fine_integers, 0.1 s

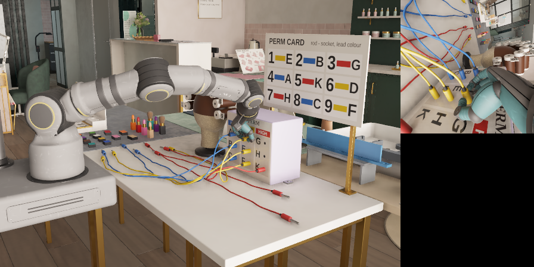R 647 -34 124, 47 -1 -88, 1 100 0, 11, tips 15 22 90, 14 56 92, 5 36 62. Base. Camera -204 -1055 486, 53 81 -25, 83 -55 0
64749,-3382,12415,139,26527,-55,1135,1517,2235,9005,1449,5625,9180,478,3635,6188,0,0,0

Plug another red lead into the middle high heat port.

63936,-3540,13466,254,26528,-86,1181,1502,2231,9005,1445,5597,9179,472,3646,6212,4,-3,0
